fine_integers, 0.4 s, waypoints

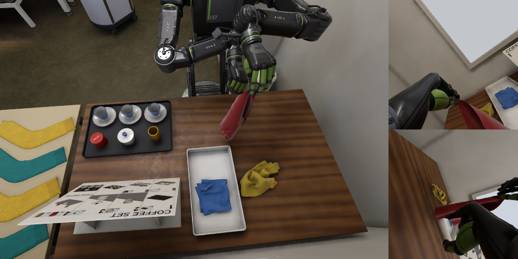R 474 -5 172, 42 -36 -84, 88 40 27, 44, tips 15 14 124, 15 101 125, 6 44 75, -10 40 66, -21 39 60. L 601 3 354, 55 7 -83, -83 -10 -55, 0, tips 13 -44 125, 22 -51 126, 5 -51 127, -13 -47 122, -27 -49 110. Base. Camera 943 -223 802, -44 5 -90, 9 100 1
47442,-491,17200,14626,21053,-767,4373,1534,1351,12448,1539,10090,12531,598,4357,7470,-980,3980,6561,-2135,3908,6006,60082,337,35442,-19806,17590,-5258,0,1308,-4398,12515,2247,-5083,12587,460,-5113,12691,-1287,-4675,12194,-2716,-4910,10952,0,0,0

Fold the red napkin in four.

48609,886,16873,12712,20337,-1562,2916,1527,2348,12450,1541,9043,12574,598,4357,7370,-980,3980,6652,-2135,3908,5907,60082,351,35442,-19802,17590,-5255,38,1778,-6793,11523,1955,-3588,11948,491,-4215,12236,-1287,-4669,12194,-2707,-4907,10953,15,-17,-2
